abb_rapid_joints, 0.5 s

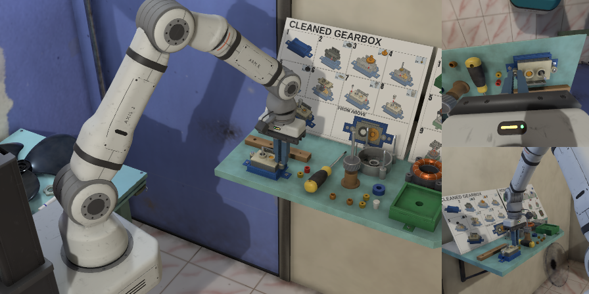R joints 16 30 105 0 45 154, 558 -140 52, -1 1 -100, -17 98 1, 8. Torso joints 464. Camera -559 -1036 1108, 58 58 -58, 68 -73 -5
MoveAbsJ [15.9,29.9,105.4,0.5,45.2,153.9], vmax, fine, tool0;
g_MoveTo 7.6;
Set_torso [464.3];

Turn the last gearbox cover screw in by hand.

MoveAbsJ [15.8,29.9,105.6,0.2,44.9,166.4], vmax, fine, tool0;
g_MoveTo 22.6;
